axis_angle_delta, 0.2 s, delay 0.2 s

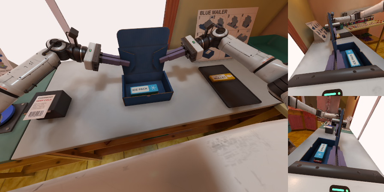R 533 -200 154, 7 95 -31, 100 -6 4, 5. L 547 -31 153, -8 -95 -31, -99 10 -4, 6. Base. Head -14 54. Camera 141 -17 429, 57 -14 -81, -23 -97 0

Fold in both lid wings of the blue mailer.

right position: 0.0 0.1 0.0; rotation: 0.13 0.12 -0.98 0.6; gripper: 0.0
left position: 0.1 1.4 0.2; rotation: -0.68 0.17 0.72 0.7; gripper: 2.1
base: 0.0 0.0 0.0
head: -0.1 0.0
